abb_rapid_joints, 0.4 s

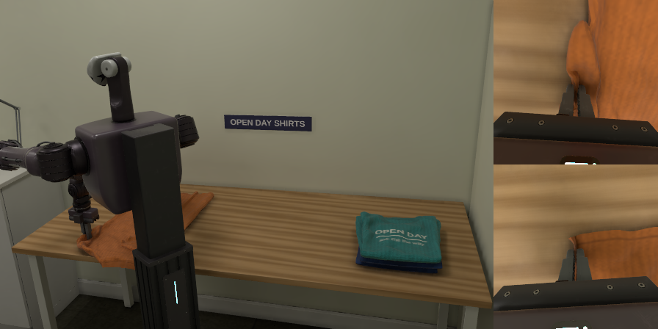R joints 67 19 -64 22 -61 -36 -48, 675 -346 16, 17 -24 -96, -81 -58 0, 3. L joints 87 18 -117 93 -61 -6 -73, 432 53 17, 1 -1 -100, -85 -53 -1, 6. Torso joints 724. Base. Camera -1416 657 938, 74 -58 -33, -63 -78 -5
T_ROB_R: MoveAbsJ [67.2,19.3,-64.4,21.7,-61.1,-35.7,-48.0], vmax, fine, tool0;
T_ROB_R: g_MoveTo 3.5;
T_ROB_L: MoveAbsJ [86.5,17.5,-117.2,93.4,-61.4,-5.7,-72.7], vmax, fine, tool0;
T_ROB_L: g_MoveTo 6.1;
Set_torso [724.2];
Set_base [0.0,0.0,0.0];

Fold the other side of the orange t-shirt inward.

T_ROB_R: MoveAbsJ [66.6,20.2,-64.5,23.2,-61.4,-35.7,-47.3], vmax, fine, tool0;
T_ROB_R: g_MoveTo 0.0;
T_ROB_L: MoveAbsJ [86.2,17.3,-117.3,93.3,-61.3,-5.8,-72.5], vmax, fine, tool0;
T_ROB_L: g_MoveTo 6.9;
Set_base [-0.1,0.0,0.0];
